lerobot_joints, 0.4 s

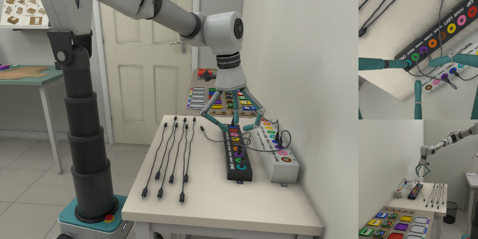R joints 75 40 -102 101 65 -62 38, 603 -135 112, 17 10 -98, 85 50 20, 48, tips 0 -30 167, 26 15 168, -26 15 167. Torso joints 514. Base. Camera 610 -817 426, -23 90 -38, 97 25 0
{"j1.pos": 74.7, "j2.pos": 39.9, "j3.pos": -102.2, "j4.pos": 101.4, "j5.pos": 65.5, "j6.pos": -62.3, "j7.pos": 38.3, "grip.pos": 27, "thumb_x.pos": 0.0, "thumb_y.pos": -29.8, "thumb_z.pos": 167.1, "index_x.pos": 26.3, "index_y.pos": 15.1, "index_z.pos": 167.8, "middle_x.pos": -26.3, "middle_y.pos": 15.0, "middle_z.pos": 167.4, "t1.pos": 513.7, "forward.pos": 0.0, "left.pos": 0.0, "turn_left.pos": 0.0}

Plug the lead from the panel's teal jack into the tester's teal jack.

{"j1.pos": 74.3, "j2.pos": 31.7, "j3.pos": -100.1, "j4.pos": 102.1, "j5.pos": 67.7, "j6.pos": -73.6, "j7.pos": 64.8, "grip.pos": 27, "thumb_x.pos": 0.0, "thumb_y.pos": -30.0, "thumb_z.pos": 167.1, "index_x.pos": 26.6, "index_y.pos": 15.3, "index_z.pos": 167.5, "middle_x.pos": -26.9, "middle_y.pos": 15.6, "middle_z.pos": 167.2, "t1.pos": 513.8, "forward.pos": -0.1, "left.pos": 0.0, "turn_left.pos": 0.0}
